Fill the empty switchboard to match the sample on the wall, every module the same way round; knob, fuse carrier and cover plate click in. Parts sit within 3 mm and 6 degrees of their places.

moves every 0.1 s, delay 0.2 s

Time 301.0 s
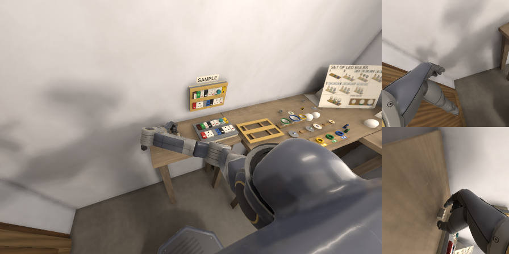C545 R481640376567572520472500596025t515519624i515574626m507543574r490540566l479540559e531611324 L384567257500600500557500418096t515512623i521394624m504394625r487393622l472396602e387559172 E465545

R505496501495499518500
R504497501495499518500
R504497501495500518500
R505497501494500518500
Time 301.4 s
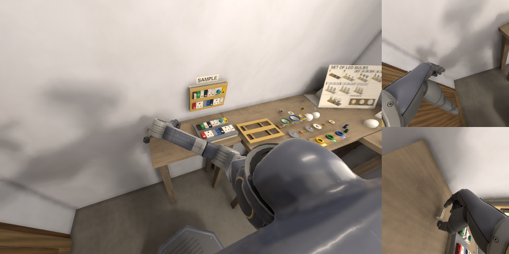C545 R482639376545588514471500596025t515519624i515574626m507543574r490540566l479540559e538615321 L384567257500600500557500418096t515512623i521394624m504394625r487393622l472396602e387559172 E465545

R505497500494499518500
R505497500495499517500
R504498501496500514500
R503498501497500511500
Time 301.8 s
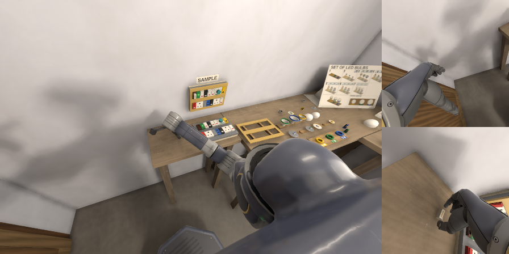C545 R482638377519598506470500595025t515519624i515574626m507543574r490540566l479540559e545619315 L384567257500600500557500418096t515512623i521394624m504394625r487393622l472396602e387559172 E465545

R503499500498500507500
R502500499498500505500e505501499
hold
R501499500
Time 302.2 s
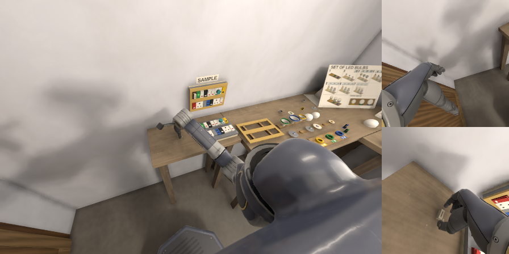C545 R483638377502600501470500595025t515519624i515574626m507543574r490540566l479540559e547622311 L384567257500600500557500418096t515512623i521394624m504394625r487393622l472396602e387559172 E465545

hold
hold
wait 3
R501503500500501500500
R501506501
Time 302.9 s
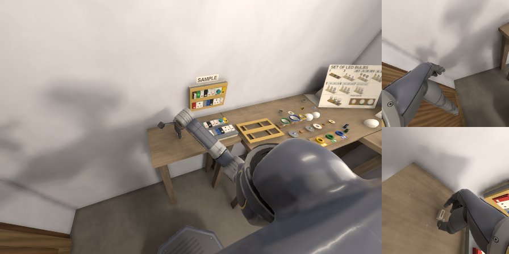C545 R483637377500600500470500595025t515519624i515574626m507543574r490540566l479540559e548621311 L384567257500600500557500418096t515512623i521394624m504394625r487393622l472396602e387559172 E465545

R501507501
R501506500
hold
R501502499
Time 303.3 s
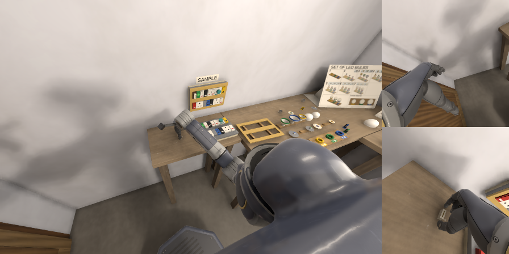C545 R483640377500600500471500596025t515519624i515574626m507543574r490540566l479540559e548622310 L384567257500600500557500418096t515512623i521394624m504394625r487393622l472396602e387559172 E465545

hold
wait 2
Rt500505500i500494500
hold
Rt500505500i500494500
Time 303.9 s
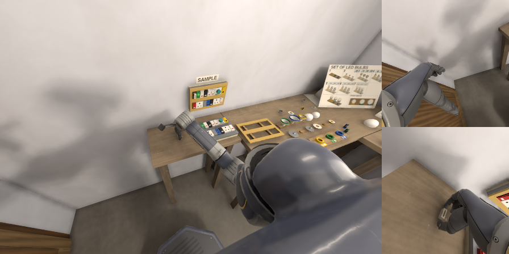C545 R483641377500600500471500596025t515519624i515574626m507543574r490540566l479540559e548623310 L384567257500600500557500418096t515512623i521394624m504394625r487393622l472396602e387559172 E465545

Rt500505500i500494500
Rt500505500i500494500
Rt500505500i500493500
Rt500503499i500496499
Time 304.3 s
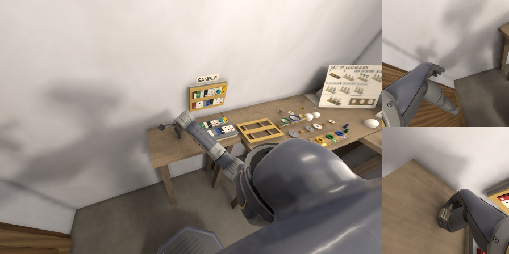C545 R483641377500600500471500596016t515524625i515568626m507543574r490540566l479540559e548623310 L384567257500600500557500418096t515512623i521394624m504394625r487393622l472396602e387559172 E465545

Rt501509498i502490497m500500498r500501498l500500499
Rt502516495i503484494m500500497r500500497l500500497
Rt502518495i503483494
Rt501519495i502483495m500500497r500500497
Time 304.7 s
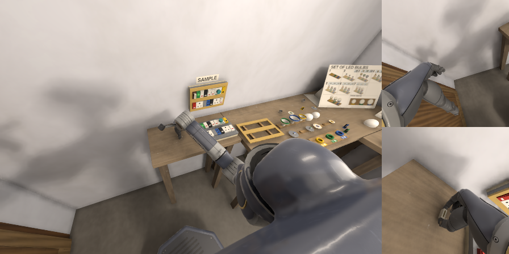C545 R483641377500600500471500596014t515526625i515565626m507543574r490540566l479540559e548623310 L384567257500600500557500418096t515512623i521394624m504394625r487393622l472396602e387559172 E465545

Rm500500497r500500497l501501498
Rm500500497l501501498
Rt502518495i503482494m500500497r500500497l500501498
hold
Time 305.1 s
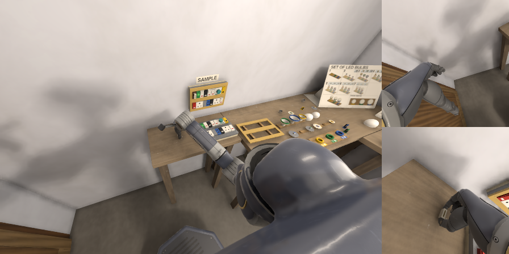C545 R483641377500600500471500596012t515527624i515564626m507544570r490540562l479540556e548623310 L384567257500600500557500418096t515512623i521394624m504394625r487393622l472396602e387559172 E465545

R501494500m500500497r500500497l500500498
R501485500
R502477500m500500497r499501498l500501498
R503473501
